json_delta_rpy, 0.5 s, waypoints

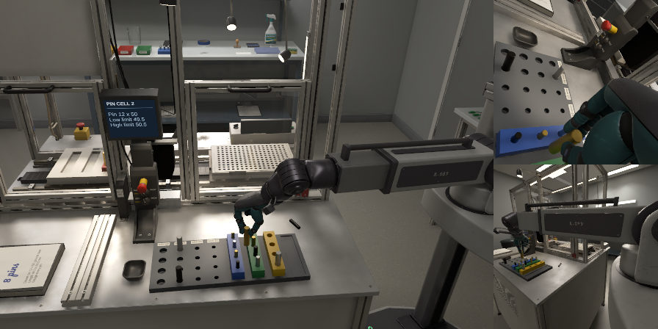R 724 -122 1032, 1 0 -100, 61 -79 1, 8, tips 15 36 121, 23 60 122, 7 60 122, -8 28 64, -17 31 56. Base. Camera 1042 682 1718, -32 -81 -49, -94 35 2

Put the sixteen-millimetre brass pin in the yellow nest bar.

{"arm": {"position": {"x": -82.4, "y": 15.7, "z": -15.2}, "rotation": {"roll": 0.4, "pitch": 0.2, "yaw": 0.0}, "grip": 0.00, "thumb": {"thumb_x": 0.2, "thumb_y": 8.4, "thumb_z": -3.1}, "index": {"index_x": -0.4, "index_y": -3.6, "index_z": -1.1}, "middle": {"middle_x": -0.7, "middle_y": -5.9, "middle_z": -2.3}, "ring": {"ring_x": -0.2, "ring_y": 0.1, "ring_z": 0.4}, "little": {"little_x": 0.6, "little_y": -0.4, "little_z": 1.1}}, "base": {"forward": 0.2, "left": 0.2, "turn_left": 0.0}}
